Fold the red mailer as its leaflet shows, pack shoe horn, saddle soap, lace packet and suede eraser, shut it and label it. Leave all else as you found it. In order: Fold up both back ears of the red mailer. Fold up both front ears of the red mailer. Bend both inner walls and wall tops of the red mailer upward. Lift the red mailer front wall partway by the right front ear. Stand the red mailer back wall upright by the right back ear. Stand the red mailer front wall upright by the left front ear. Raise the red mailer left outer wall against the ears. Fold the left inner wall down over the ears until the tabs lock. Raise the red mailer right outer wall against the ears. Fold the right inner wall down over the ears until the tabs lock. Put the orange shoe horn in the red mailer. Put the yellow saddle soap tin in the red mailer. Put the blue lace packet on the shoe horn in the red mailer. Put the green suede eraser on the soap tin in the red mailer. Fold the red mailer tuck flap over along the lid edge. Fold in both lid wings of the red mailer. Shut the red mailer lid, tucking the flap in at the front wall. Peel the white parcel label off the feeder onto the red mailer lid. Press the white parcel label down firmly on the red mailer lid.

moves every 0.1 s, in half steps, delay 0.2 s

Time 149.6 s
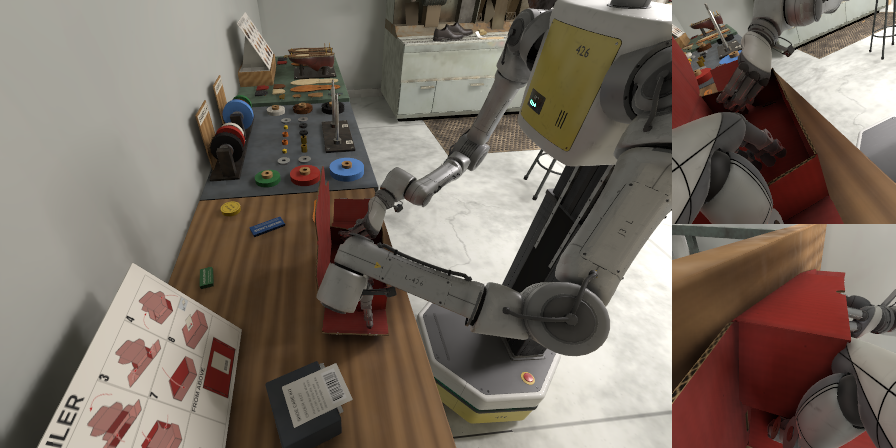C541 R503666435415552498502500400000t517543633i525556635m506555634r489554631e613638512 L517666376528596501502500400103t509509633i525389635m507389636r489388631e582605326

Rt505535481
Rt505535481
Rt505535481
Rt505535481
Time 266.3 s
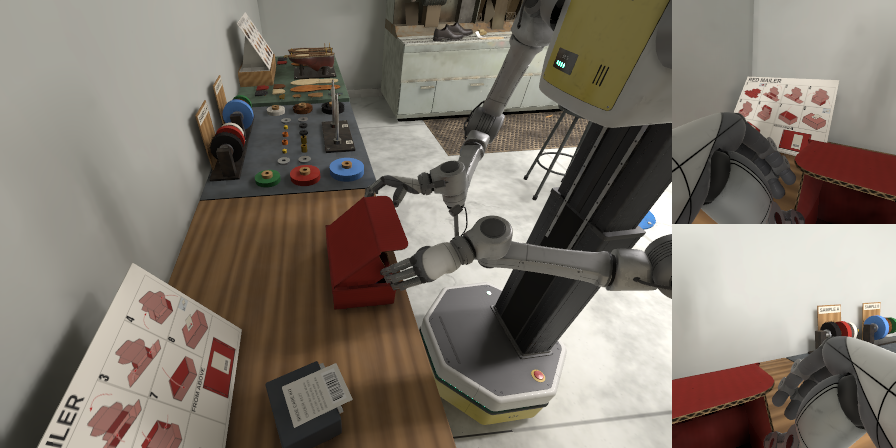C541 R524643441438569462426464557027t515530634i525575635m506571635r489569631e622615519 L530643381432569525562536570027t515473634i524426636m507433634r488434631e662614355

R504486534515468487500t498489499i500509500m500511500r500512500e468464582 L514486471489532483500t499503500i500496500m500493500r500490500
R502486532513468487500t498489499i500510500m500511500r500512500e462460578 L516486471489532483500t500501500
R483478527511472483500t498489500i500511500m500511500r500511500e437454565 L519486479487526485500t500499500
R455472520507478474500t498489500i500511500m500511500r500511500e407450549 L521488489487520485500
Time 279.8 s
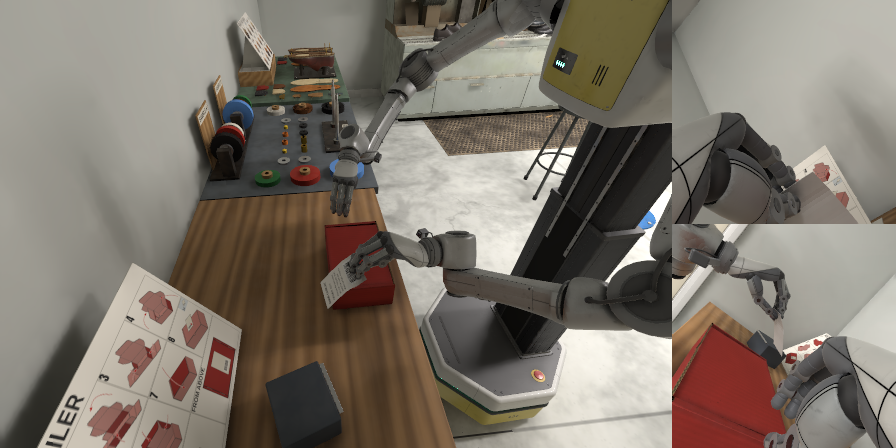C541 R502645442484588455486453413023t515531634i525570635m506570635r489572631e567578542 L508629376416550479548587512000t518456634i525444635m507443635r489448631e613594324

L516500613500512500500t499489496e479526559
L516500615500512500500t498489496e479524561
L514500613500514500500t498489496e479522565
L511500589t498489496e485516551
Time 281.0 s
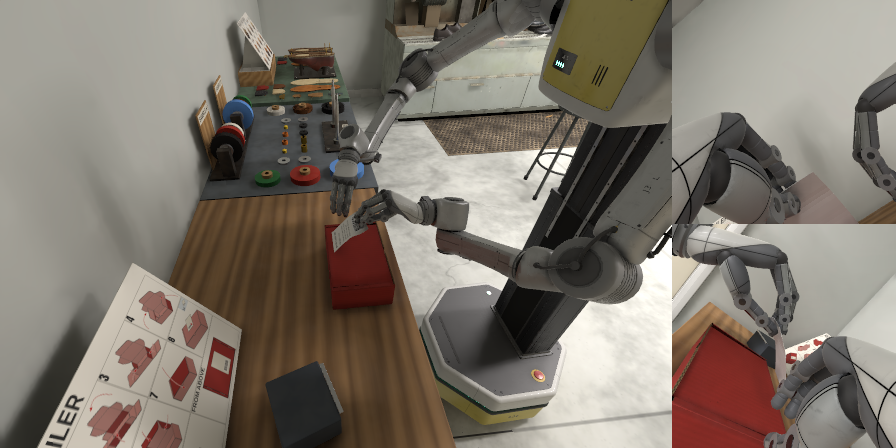C541 R502645442484588455486453413023t515531634i525570635m506570635r489572631e566578542 L513631415414550491549587505000t518456634i525444635m507443635r489448631e607603346

L514534499501502488500t498489496
L520530499503502482500t498490496
L520530501503500476500t498490496
L518530501501500472500t498490496i499506497
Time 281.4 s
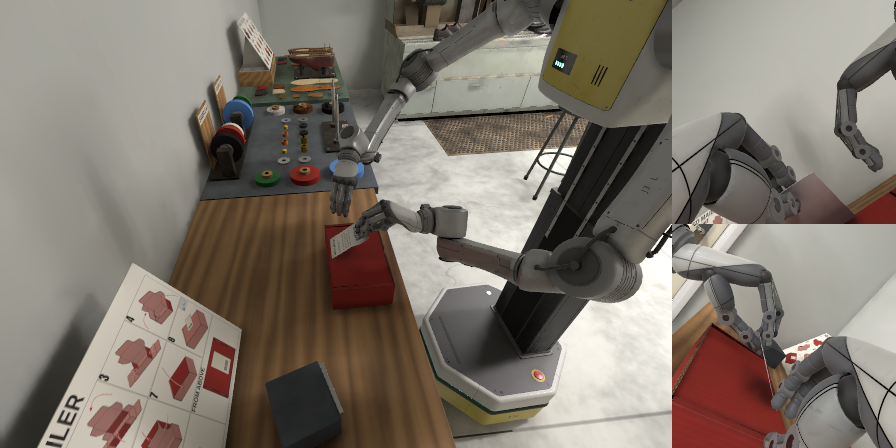C541 R502645442484588455486453413023t515531634i525570635m506570635r489572631e567578542 L514640415417555492555584504000t518456634i525444635m507443635r489448631e608604347

R503498490506502496500 L512530501502500470500t498489496e506500496
R501498472519504489500 L508530498504500468500t498489496e502498496
R500498458527504483500 L506522498503500474500t498490496
R498496454529506481500 Lt498490496
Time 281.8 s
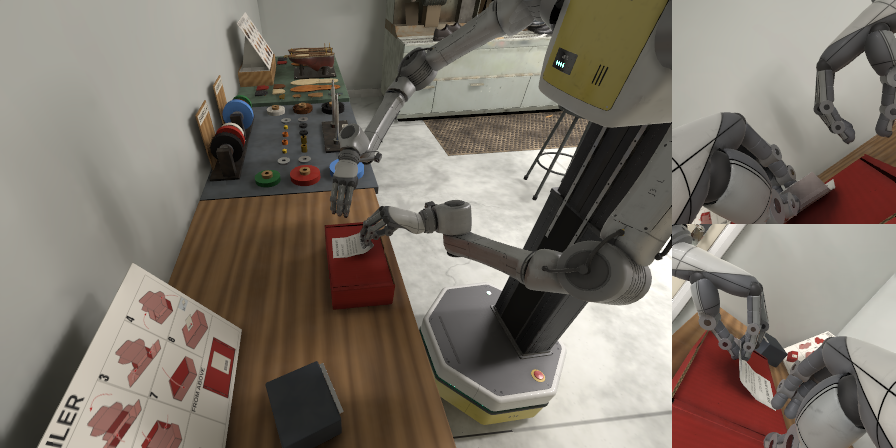C541 R502645441485589458484456412023t515531634i525570635m506570635r489572631e566577542 L517647415429571494570571506000t518456633i525444635m507444635r489448631e611605346

R500496456529506481500 Lt497490497i498506498m499505497r500502499
R500496458529506481500 Lt498490496
R500496458529506481500 Lt498490496
R500496456529506481500 Lt497489496
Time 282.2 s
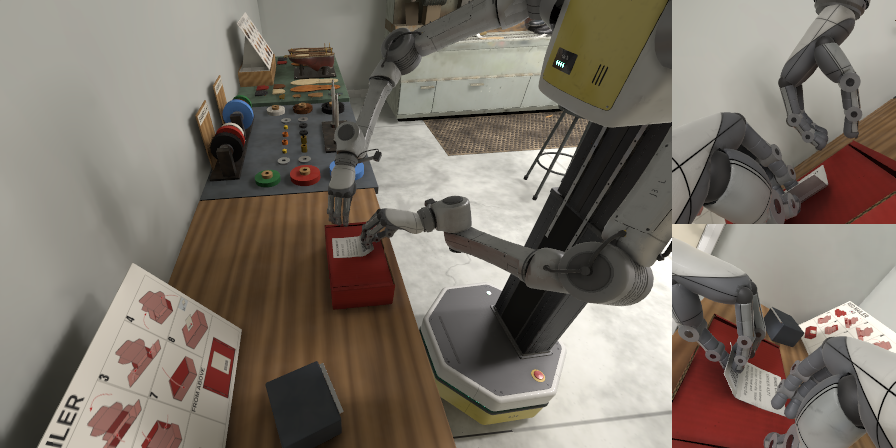C541 R502646433497597477476477406023t515531634i525570635m506570635r489572631e549562533 L518649415436577495576564506000t517456634i525444635m506444635r489447631e612605346

R500498456529506481500 Lt497489496m500504498
R500500456531506482500 Lt497489496
R500506462527504485500 Lt497489497
R499516474519502489500 Lt497489497
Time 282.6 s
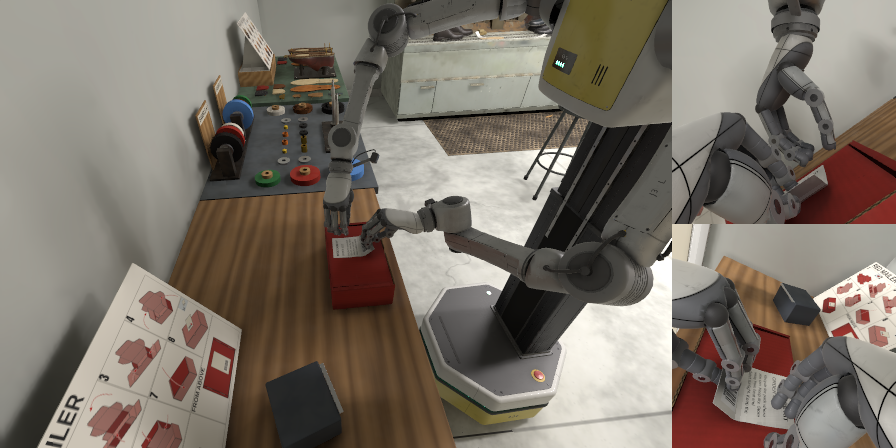C541 R502646425510599497469500405023t515531634i525570635m506570635r489572631e536543513 L518649415436576495576564506000t517456633i525444635m506444635r489448631e612605346

R503522486510502495500 Lt497489496
R502518496 Lt497490496
R502512502 Lt497490496
R504510502500500500500 Lt497490496
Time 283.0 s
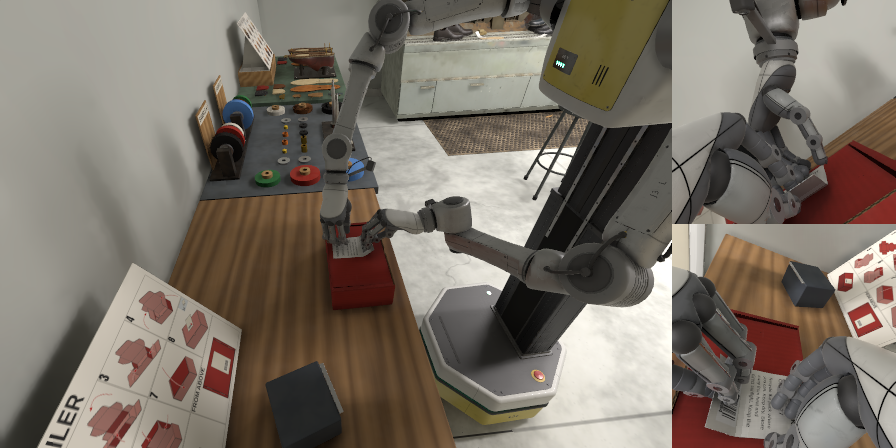C541 R502650420517598508468514406023t515531634i525570635m506570635r489572631e533538494 L518650415436576495576564506000t517456634i525444635m506443635r489447631e612605346

R504508500 Lt497489496
Rm501502501 Lt497489496i499505498
Lt497489496
Rr500501501 Lt496489496
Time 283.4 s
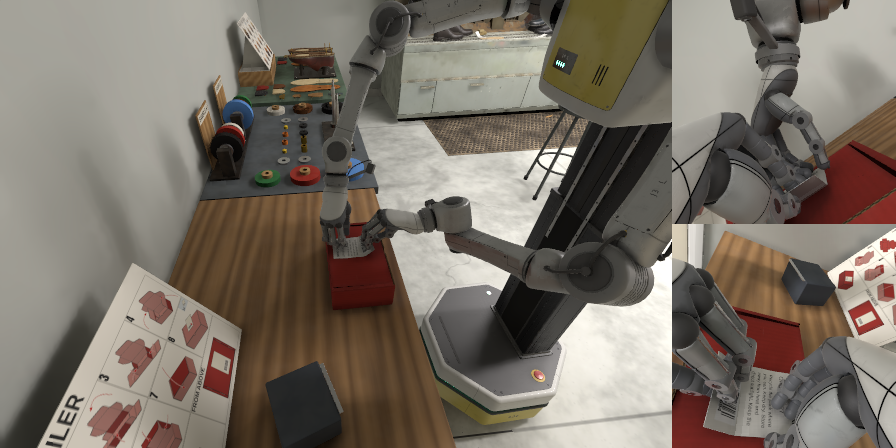C541 R502651420517598508468513406022t515531634i525570635m506568634r489570631e533539493 L518650415436576494576565506000t517456634i525444635m506444635r489448631e612605346

Rm500504502 Lt496489496
Rr500502501 Lt498495498i500503499m500502499r500501499
Rm500505503 L500498500t500499500i500500501m500501500r500501500
Lt500501500i500499500m500499500r500499500
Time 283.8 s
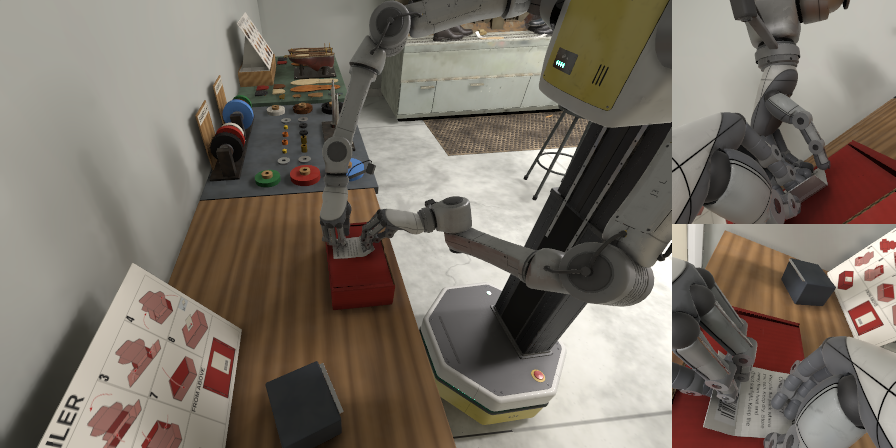C541 R502651420517598508468513406022t515531634i525570635m507568634r489570631e533539493 L518650415436576494576565506000t517457634i525444635m506444635r489448631e612605346

Rm500506503r499502502
Lt500501500i500499499m500498500r500498500
Rm500507503r499503501 Lt500501500i500498500m500498500r500498500
Rr500503501 Lt499506500i500494500m500495500r500494500
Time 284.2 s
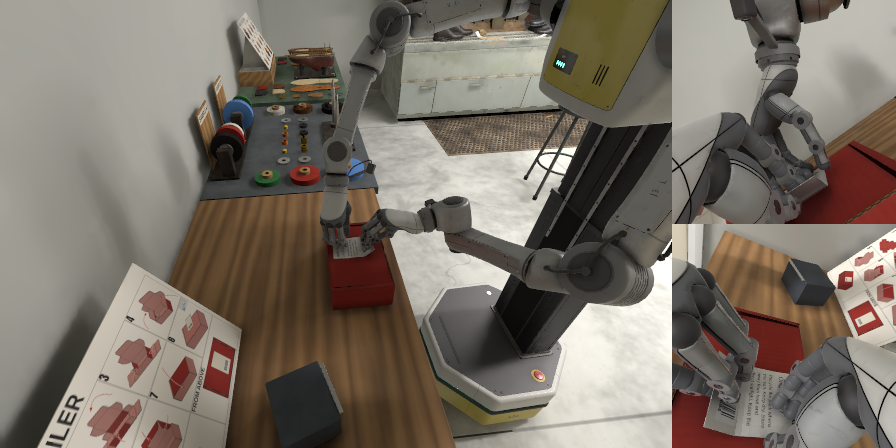C541 R502651420517598508468513406022t515531634i525570635m506569635r489570631e533539493 L518649415436576494576564506000t517458634i525443635m506443635r489447631e612605346

Rm501507503 Lt498511500i500490500m500491500r500491500
Rm501508503 Lt497516500i500488500m500488500r500487500
Rr500503501 Lt497519499i500488500m500488500r500484500
Lt497518499i500490500m500491500r500486501
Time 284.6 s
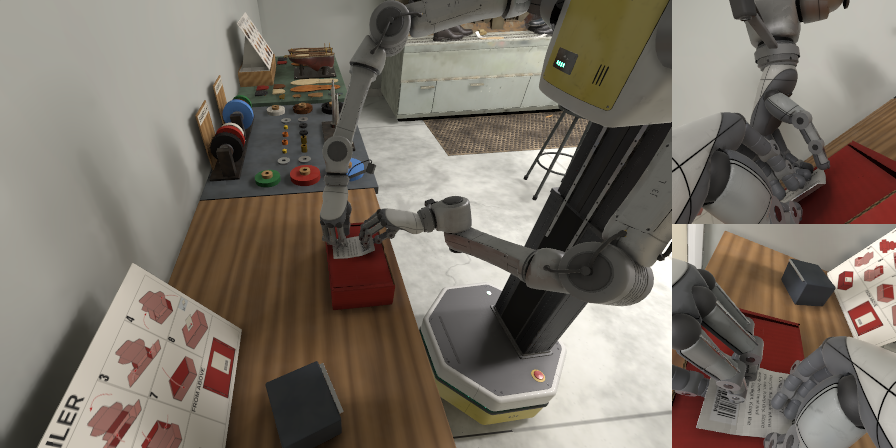C541 R502651420517598508468513406022t515531634i525570635m507569635r489570631e533539493 L518649415436576494576564506013t516465634i525435635m506435635r489439631e612605346

Rm500508503 Lt497517499
Rm500508503
Rm500509503 Lt498514501m500499500
hold
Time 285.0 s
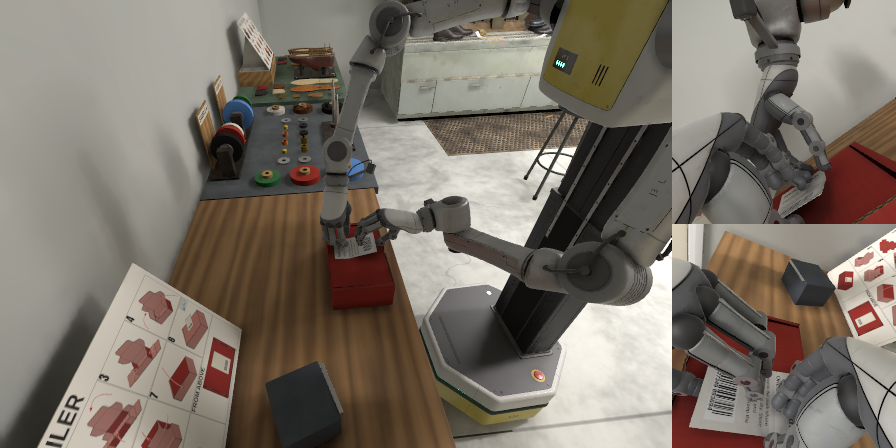C541 R502651420517598508468513406023t515531634i525570635m507570635r489571632e533539493 L517649415436576494576565507036t514476632i525423635m507424635r489423632e612605346

Rr500502500 Lt498511502
Lt498510502
Rm499508504 Lt498510503
Rr500501500
Rm499509504
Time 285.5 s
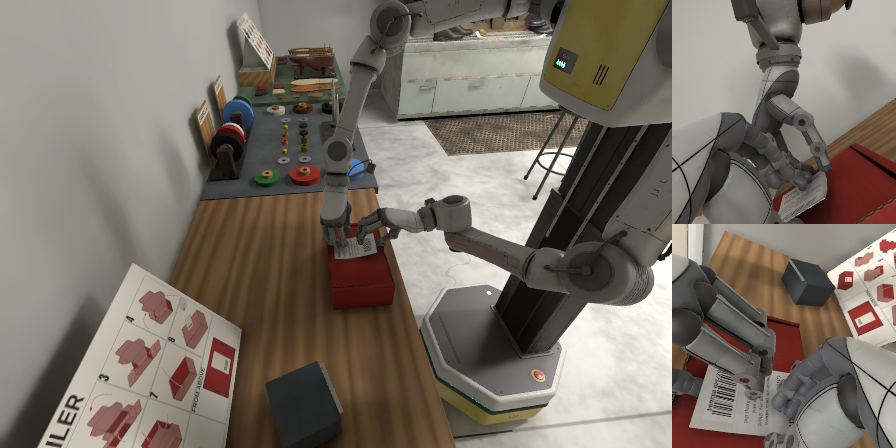C541 R502651420517598508468513406023t515531634i525570635m507570635r488572632e533539493 L518649415436576494576565507038t514478632i525423635m507423635r489423632e612605346

Rm500509504r500499500 Lt498511502
Rr500498500
hold
hold
hold
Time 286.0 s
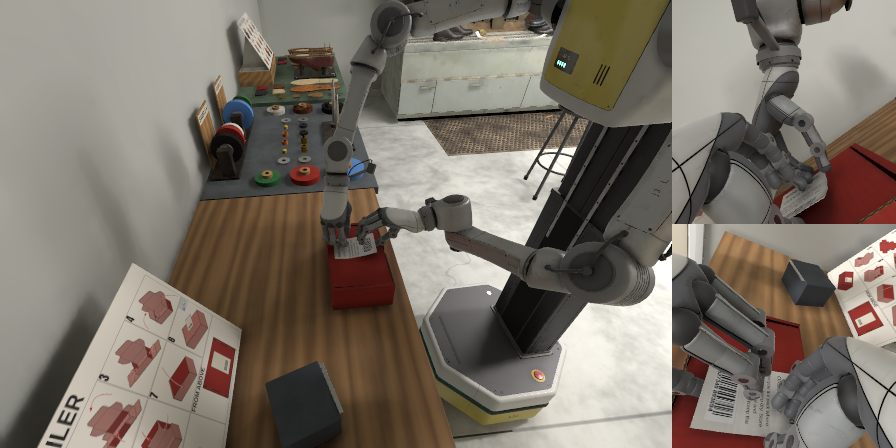C541 R502651420517598508468513406023t515531634i525570635m506570635r488572632e533539493 L518648415436577494576564507036t514476635i525423635m507423635r489423632e612605346

Rm500510504 L498506500
L496506500
Rm501510504 L494504500500500498500t498512500
L494504500t498511500
L494502500
L494502500500500498500
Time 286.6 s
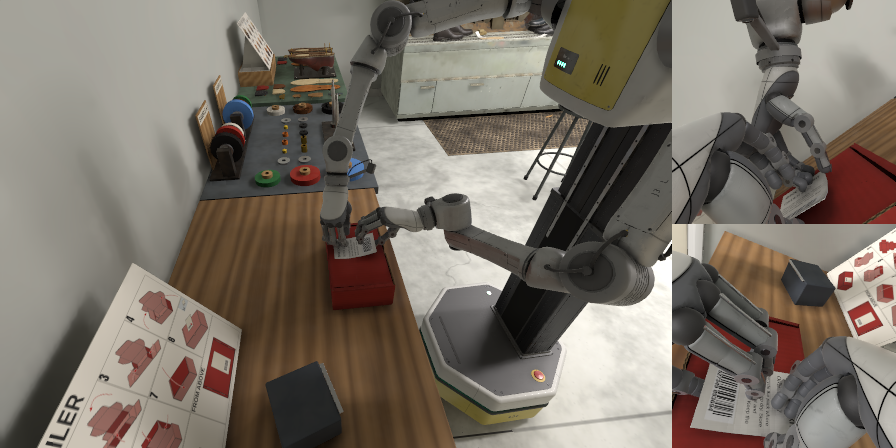C541 R502651420517598508468513406023t515531634i525570635m506570635r488571632e533539493 L517648415437577495577563507039t514478635i525423635m507423635r489423632e611605346

R504508502 L494502500500500496500t499507500
L496500500500500496500
L498500500500500496500t499504500
Rm500511504 L498500502500500494500t499503500
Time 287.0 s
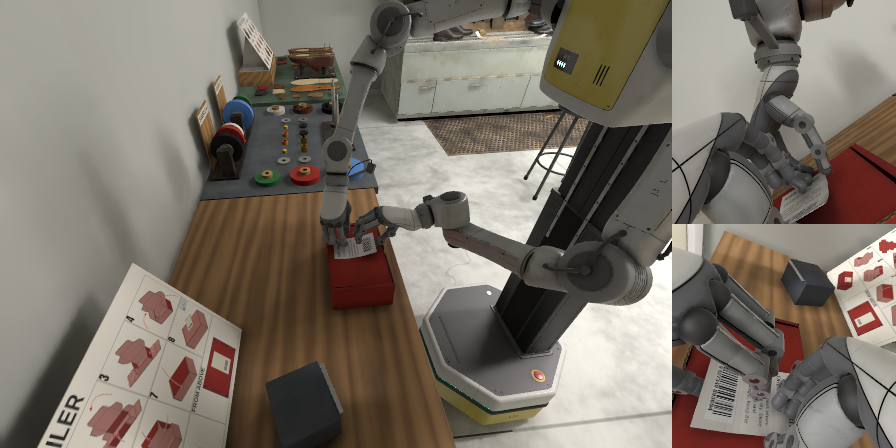C541 R502651420517598508468513406023t515531634i525570635m507570635r488571632e533539493 L516648415439579495579561507041t513481634i525423635m507423635r489423632e611605346

L500498502501500490500t500502500
L502498502501500486500t500501500
L502496500501500482500t500499500
L504496502503500478500t501495500
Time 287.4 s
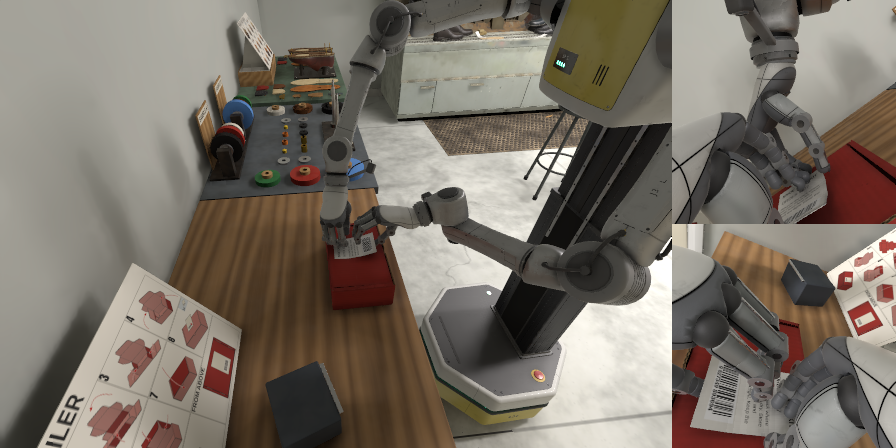C541 R502651420517598508468513406023t515531634i525570635m507570635r488571632e533539494 L516648415444583495582556507043t513483634i525423635m507423635r489423632e610605346

L510500503503500476500t501493500e486494495
L514500503501500476500
L516500501501500476500
L516498501501500478500
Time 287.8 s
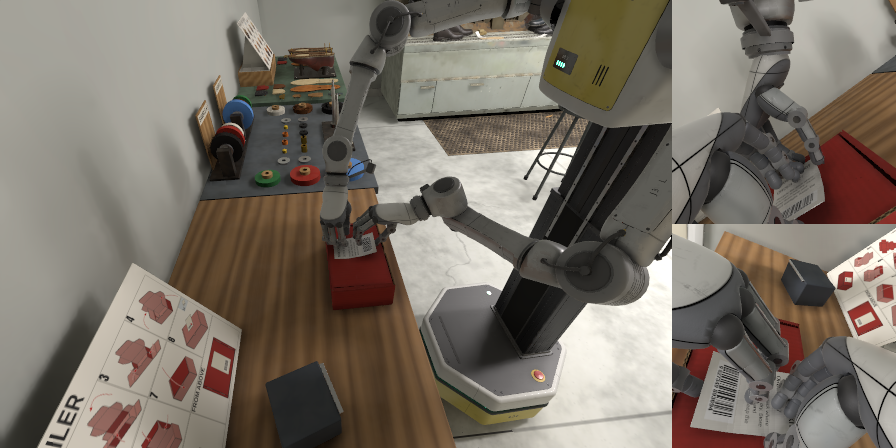C541 R502651420517598508468513406023t515531634i525570635m507570635r488571632e533539494 L518648415458591497590542508038t514477634i525423635m507423635r489423632e609604345

Rm500512504 L518496501501500480500
L518494503501500482500
L518490503503500484500
L514488503503500488500
